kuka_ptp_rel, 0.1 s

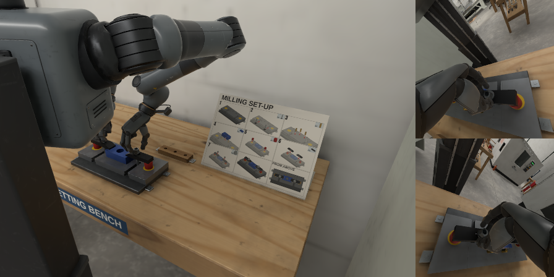R joints 77 55 -101 113 119 -45 -82, 381 -74 110, 1 0 -100, -66 75 -1, 26, tips 17 26 123, 25 68 125, 6 68 124, -13 41 58. L joints 57 38 -71 88 102 -94 -113, 450 89 111, 0 0 -100, 99 14 0, 25, tips 17 -25 123, 25 -69 125, 6 -65 124, -13 -42 58. Torso joints 856. Base. Camera -446 -421 637, 87 9 -49, 11 -99 2

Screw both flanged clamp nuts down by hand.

R: PTP_REL {A1 1.02, A2 -3.25, A3 -0.13, A4 -2.55, A5 0.40, A6 -5.32, A7 -6.07}
R: GRIP(35.2)
R: SET_index({index_x -0.7, index_y -2.4, index_z 0.7})
R: SET_middle({middle_x 0.0, middle_y -1.4, middle_z 0.7})
R: SET_ring({ring_x 0.1, ring_y -0.9, ring_z 3.0})
L: PTP_REL {A1 -1.98, A2 2.43, A3 1.49, A4 2.01, A5 0.34, A6 4.68, A7 6.67}
L: GRIP(33.9)
L: SET_ring({ring_x 0.1, ring_y -0.3, ring_z 1.7})
